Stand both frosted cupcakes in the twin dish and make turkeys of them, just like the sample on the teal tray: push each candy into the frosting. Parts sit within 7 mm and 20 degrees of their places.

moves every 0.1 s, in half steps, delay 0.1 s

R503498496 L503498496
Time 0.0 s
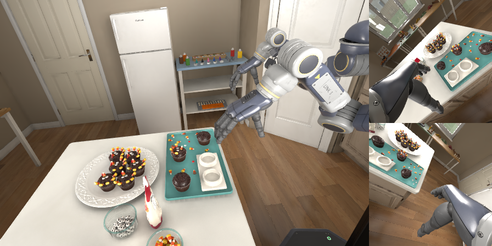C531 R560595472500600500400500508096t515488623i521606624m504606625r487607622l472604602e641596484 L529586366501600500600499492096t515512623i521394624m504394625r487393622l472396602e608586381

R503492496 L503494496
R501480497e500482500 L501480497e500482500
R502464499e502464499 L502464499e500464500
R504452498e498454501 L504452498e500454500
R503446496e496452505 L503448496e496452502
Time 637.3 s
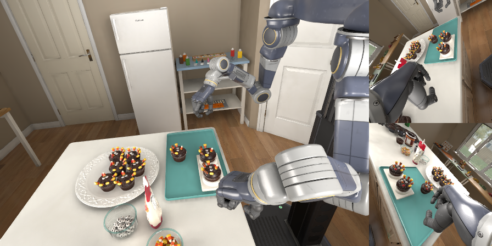C531 R509612446499599488425491435009t518530606i517565608m506543574r490540566l479539559e584610495 L521610324500600500562500422009t518470606i518435608m507457574r490460566l478461559e585606330

R506490580513472500500e486466573
R507490578512472501500e492468563
R506492567510476502500e495474547
R505492552507480501500
R505494536507486501500
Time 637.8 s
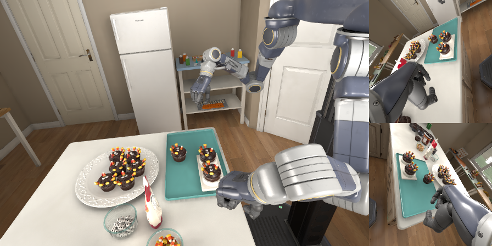C531 R510609465500600498442498418009t518530606i517565608m506543574r490540566l479539559e582603510 L521610325500600500562500422009t518470606i518435608m507457574r490460566l478461559e585606330

R503496523504490500500
R502498512
hold
hold
hold
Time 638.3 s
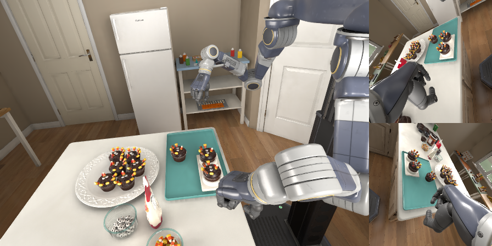C531 R510609469500600500446500416009t518530606i517565608m506543574r490540566l479539559e581601511 L521610324500600500562500422009t518470606i518435608m507457574r490460566l478461559e585606330

hold
hold
R504500498
hold
hold
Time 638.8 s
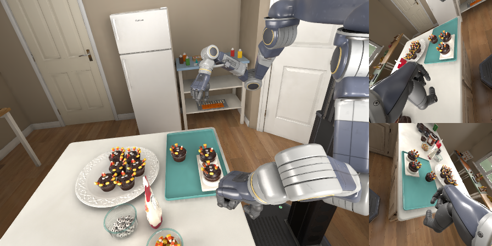C531 R510609468500600500446500416009t518530606i517565608m506543574r490540566l479539559e581601511 L521610324500600500562500422009t518470606i518435608m507457574r490460566l478461559e585606330

hold
hold
hold
hold
hold
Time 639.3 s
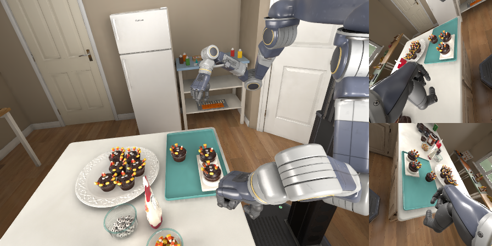C531 R510609468500600500446500416009t518530606i517565608m506543574r490540566l479539559e581601511 L521610324500600500562500422009t518470606i518435608m507457574r490460566l478461559e585606330

hold
hold
hold
hold
hold
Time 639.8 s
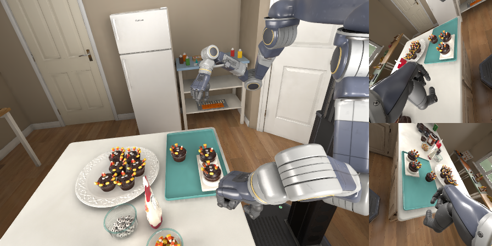C531 R510609468500600500446500416009t518530606i517565608m506543574r490540566l479539559e581601511 L521610324500600500562500422009t518470606i518435608m507457574r490460566l478461559e585606330

hold
hold
hold
hold
hold
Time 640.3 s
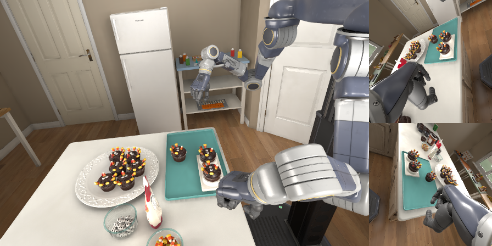C531 R510609468500600500446500416009t518530606i517565608m506543574r490540566l479539559e581601511 L521610324500600500562500422009t518470606i518435608m507457574r490460566l478461559e585606330

hold
hold
hold
hold
hold
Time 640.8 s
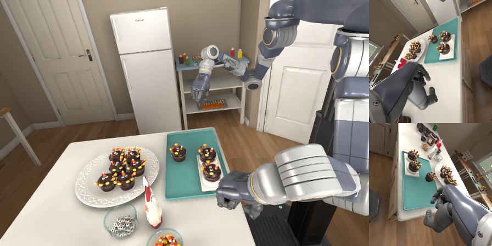C531 R510609468500600500446500416009t518530606i517565608m506543574r490540566l479539559e581601511 L521610324500600500562500422009t518470606i518435608m507457574r490460566l478461559e585606330

hold
hold
hold
hold
hold
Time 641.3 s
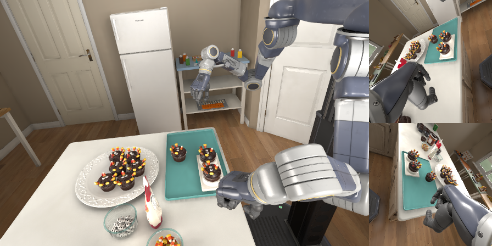C531 R510609468500600500446500416009t518530606i517565608m506543574r490540566l479539559e581601511 L521610324500600500562500422009t518470606i518435608m507457574r490460566l478461559e585606330

hold
hold
hold
hold
hold
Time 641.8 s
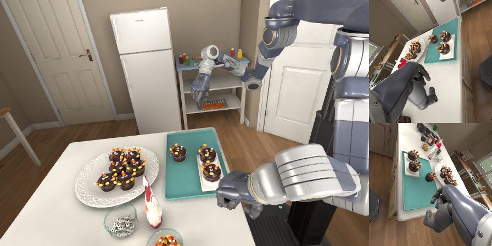C531 R510609468500600500446500416009t518530606i517565608m506543574r490540566l479539559e581601511 L521610324500600500562500422009t518470606i518435608m507457574r490460566l478461559e585606330

hold
hold
hold
hold
hold
hold
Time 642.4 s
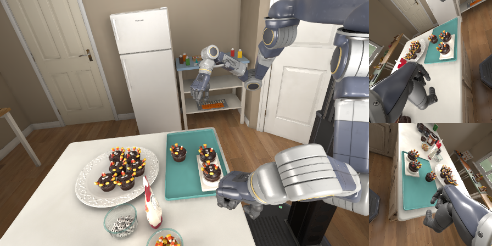C531 R510609468500600500446500416009t518530606i517565608m506543574r490540566l479539559e581601511 L521610324500600500562500422009t518470606i518435608m507457574r490460566l478461559e585606330

hold
hold
hold
hold
hold
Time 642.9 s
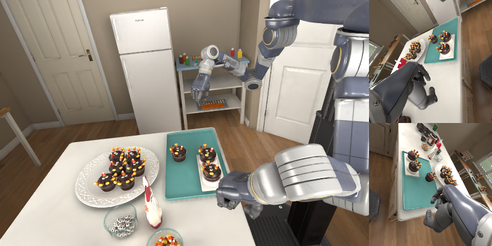C531 R510609468500600500446500416009t518530606i517565608m506543574r490540566l479539559e581601511 L521610324500600500562500422009t518470606i518435608m507457574r490460566l478461559e585606330

hold
hold
hold
hold
hold
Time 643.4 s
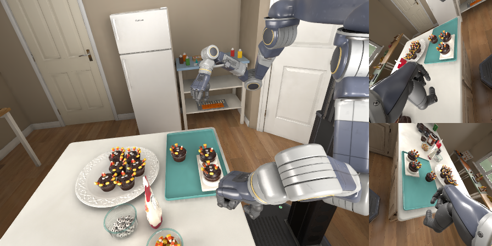C531 R510609468500600500446500416009t518530606i517565608m506543574r490540566l479539559e581601511 L521610324500600500562500422009t518470606i518435608m507457574r490460566l478461559e585606330

hold
hold
hold
hold
hold
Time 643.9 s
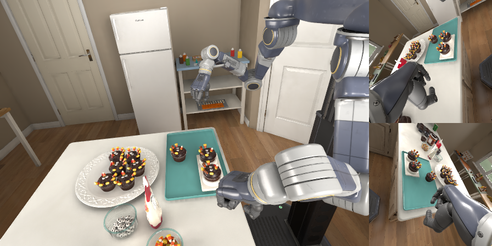C531 R510609468500600500446500416009t518530606i517565608m506543574r490540566l479539559e581601511 L521610324500600500562500422009t518470606i518435608m507457574r490460566l478461559e585606330

hold
hold
hold
hold
hold
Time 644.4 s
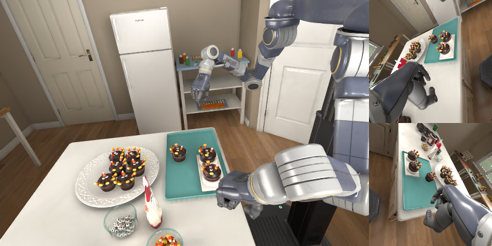C531 R510609468500600500446500416009t518530606i517565608m506543574r490540566l479539559e581601511 L521610324500600500562500422009t518470606i518435608m507457574r490460566l478461559e585606330

hold
hold
hold
hold
hold
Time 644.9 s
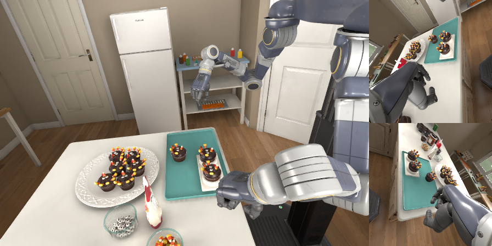C531 R510609468500600500446500416009t518530606i517565608m506543574r490540566l479539559e581601511 L521610324500600500562500422009t518470606i518435608m507457574r490460566l478461559e585606330

hold
hold
hold
hold
hold
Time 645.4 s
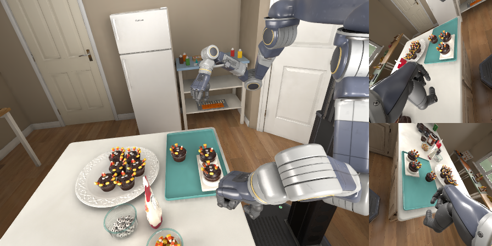C531 R510609468500600500446500416009t518530606i517565608m506543574r490540566l479539559e581601511 L521610324500600500562500422009t518470606i518435608m507457574r490460566l478461559e585606330

hold
hold
hold
hold
hold
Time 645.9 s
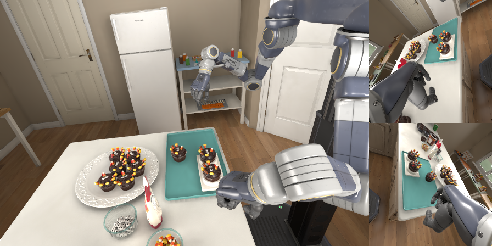C531 R510609468500600500446500416009t518530606i517565608m506543574r490540566l479539559e581601511 L521610324500600500562500422009t518470606i518435608m507457574r490460566l478461559e585606330

hold
hold
hold
hold
hold
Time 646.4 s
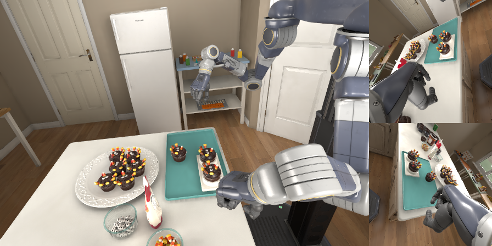C531 R510609468500600500446500416009t518530606i517565608m506543574r490540566l479539559e581601511 L521610324500600500562500422009t518470606i518435608m507457574r490460566l478461559e585606330

hold
hold
hold
hold
hold
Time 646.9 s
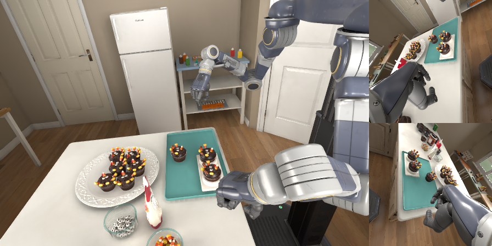C531 R510609468500600500446500416009t518530606i517565608m506543574r490540566l479539559e581601511 L521610324500600500562500422009t518470606i518435608m507457574r490460566l478461559e585606330

hold
hold
hold
hold
hold
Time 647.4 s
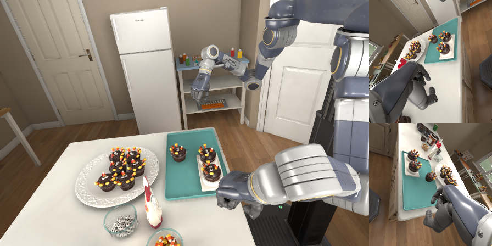C531 R510609468500600500446500416009t518530606i517565608m506543574r490540566l479539559e581601511 L521610324500600500562500422009t518470606i518435608m507457574r490460566l478461559e585606330

hold
hold
hold
hold
hold
